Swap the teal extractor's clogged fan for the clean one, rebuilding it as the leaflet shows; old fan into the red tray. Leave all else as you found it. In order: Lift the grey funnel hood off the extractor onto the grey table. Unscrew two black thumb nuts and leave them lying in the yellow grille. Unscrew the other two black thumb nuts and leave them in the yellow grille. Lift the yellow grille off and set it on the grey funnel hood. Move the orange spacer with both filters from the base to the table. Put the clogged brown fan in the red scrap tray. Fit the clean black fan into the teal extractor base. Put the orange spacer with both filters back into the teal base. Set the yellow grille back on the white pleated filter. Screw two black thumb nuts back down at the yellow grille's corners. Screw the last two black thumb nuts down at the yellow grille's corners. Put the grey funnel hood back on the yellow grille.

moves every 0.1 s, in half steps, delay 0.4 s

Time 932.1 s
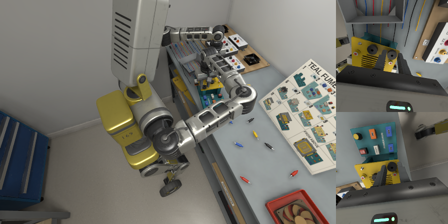C556 R534674406500600500409500459030e552615336 L551674446500600500591500541031e480624458

R500500500501564498500 L500500500500566500500
R500500500501602498500e498488501 L500500500500604500500e501494502
R500500500500610500500 L500500500500610500500
R500500500500610500500 L500500500500610500500
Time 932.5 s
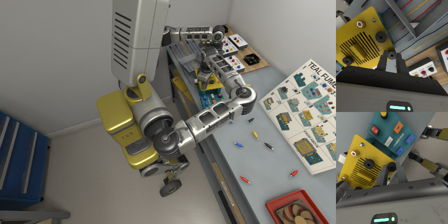C556 R534674406499600500443500418023e552616336 L551674446500600500557500582023e480624458

R500500500500610500500 L500500500500610500500
R500500500500610500500e498488499 L500500500500610500500e501496502
R500500500500596500510 L500500500500594500510
R500500500500518500507 L500500500500518500507
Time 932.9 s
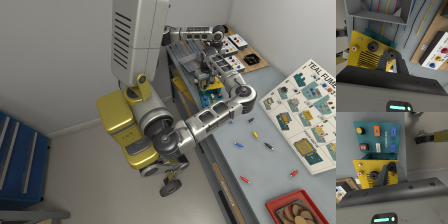C556 R534674406500600500401500484023e552615336 L551674446500600500599500516023e480623458

R500500500500434500500 L500500500500434500500
R500500500500398500500e503508497 L500500500500396500500
R500500500500390500500 L500500500500390500500
R500500500500390500500e500504500 L500500500500390500500
